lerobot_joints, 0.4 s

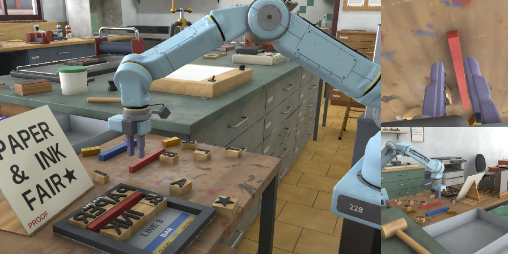R joints 58 53 13 68 -32 73 -75, 458 -504 51, 0 1 -100, 18 -98 -1, 20. Torso joints 489. Base. Camera 1044 132 388, -74 -60 -30, -63 78 0
{"j1.pos": 58.4, "j2.pos": 52.7, "j3.pos": 13.4, "j4.pos": 67.5, "j5.pos": -32.0, "j6.pos": 72.7, "j7.pos": -74.9, "grip.pos": 27, "t1.pos": 489.1, "forward.pos": 0.0, "left.pos": 0.0, "turn_left.pos": 0.0}

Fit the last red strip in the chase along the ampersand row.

{"j1.pos": 57.9, "j2.pos": 56.2, "j3.pos": 13.1, "j4.pos": 65.9, "j5.pos": -31.7, "j6.pos": 70.4, "j7.pos": -74.1, "grip.pos": 27, "t1.pos": 489.1, "forward.pos": -0.1, "left.pos": 0.0, "turn_left.pos": 0.0}
